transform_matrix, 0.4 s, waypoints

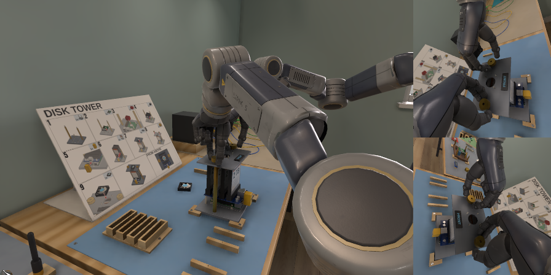R 544 -63 161, 0 -1 -100, 60 80 -1, 29, tips 15 24 125, 24 68 125, 6 68 125, -10 40 64, -22 39 58. L 544 54 160, 0 1 -100, -57 82 1, 26, tips 16 -26 124, 24 -67 125, 6 -67 125, -10 -42 56, -22 -42 51. Base. Camera 339 552 362, 41 -87 -27, -90 -43 2
right matrix: -0.796 0.605 -0.005 0.544 0.605 0.796 -0.012 -0.063 -0.004 -0.012 -1.000 0.161; gripper: 0.029; thumb: 0.015 0.024 0.125; index: 0.024 0.068 0.125; middle: 0.006 0.068 0.125; ring: -0.010 0.040 0.064; little: -0.022 0.039 0.058
left matrix: -0.819 -0.573 -0.004 0.544 -0.573 0.819 0.006 0.054 -0.001 0.007 -1.000 0.160; gripper: 0.026; thumb: 0.016 -0.026 0.124; index: 0.024 -0.067 0.125; middle: 0.006 -0.067 0.125; ring: -0.010 -0.042 0.056; little: -0.022 -0.042 0.051
base: 0.000 0.000 0.000

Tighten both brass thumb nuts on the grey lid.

right matrix: -0.989 -0.151 -0.007 0.544 -0.150 0.989 -0.007 -0.062 0.008 -0.006 -1.000 0.161; ring: -0.010 0.040 0.066; little: -0.021 0.039 0.060
left matrix: -0.122 -0.992 -0.008 0.544 -0.993 0.122 0.000 0.053 0.001 0.008 -1.000 0.159; gripper: 0.028; index: 0.024 -0.068 0.125; ring: -0.011 -0.042 0.056; little: -0.021 -0.041 0.051
